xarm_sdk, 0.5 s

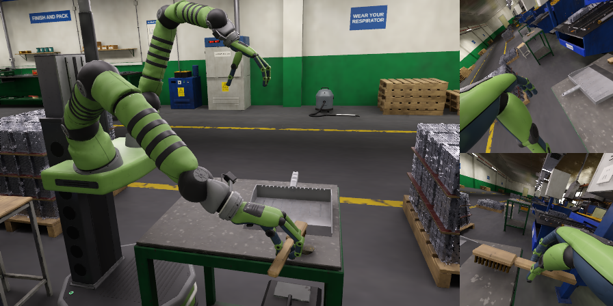R 807 -548 47, 36 24 -90, 92 -23 30, 18, tips 16 27 148, 22 60 144, 6 60 144. L 596 30 367, 0 0 -100, -100 0 0, 118, tips 15 27 141, 23 -110 144, 6 -110 144. Camera 890 -1231 485, -27 92 -29, 96 27 -4
right.set_servo_cartesian([806.6, -547.6, 47.0, 161.4, -17.7, 81.7])
right.set_gripper_position(131)
right.move_thumb(15.6, 26.7, 147.5)
right.move_index(22.3, 60.1, 144.0)
right.move_middle(5.7, 59.7, 144.2)
left.set_servo_cartesian([595.6, 30.4, 366.5, 179.9, 0.1, -90.1])
left.set_gripper_position(850)
left.move_thumb(15.1, 27.5, 140.9)
left.move_index(23.2, -110.2, 143.8)
left.move_middle(6.1, -110.3, 143.7)

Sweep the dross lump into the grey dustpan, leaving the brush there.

right.set_servo_cartesian([793.9, -544.2, 65.1, 170.0, -18.1, 57.8])
right.set_gripper_position(25)
right.move_thumb(20.0, 65.2, 141.3)
right.move_index(19.5, 35.3, 132.9)
right.move_middle(5.1, 43.9, 137.1)
left.set_servo_cartesian([595.9, 30.6, 366.4, 179.9, 0.0, -90.1])
